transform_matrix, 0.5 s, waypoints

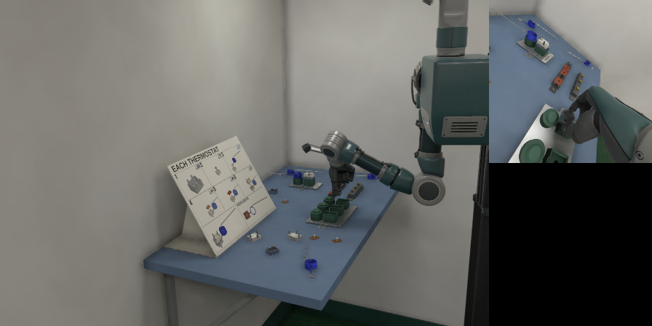R 344 -287 69, 3 -1 -100, -30 -96 0, 11, tips 15 29 124, 15 63 126, 6 46 63, -10 42 56, -22 42 51. Base. Camera 335 1384 642, 19 -94 -27, -98 -19 -5
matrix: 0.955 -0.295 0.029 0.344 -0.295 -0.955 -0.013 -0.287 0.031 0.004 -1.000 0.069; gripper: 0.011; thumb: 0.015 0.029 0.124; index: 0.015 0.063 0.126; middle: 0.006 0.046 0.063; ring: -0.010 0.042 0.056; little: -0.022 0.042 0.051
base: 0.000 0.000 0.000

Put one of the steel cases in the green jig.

matrix: 0.952 -0.305 0.003 0.331 -0.305 -0.952 -0.020 -0.280 0.009 0.019 -1.000 0.064; gripper: 0.000; thumb: 0.016 0.043 0.121; index: 0.017 0.049 0.121; middle: 0.006 0.045 0.063
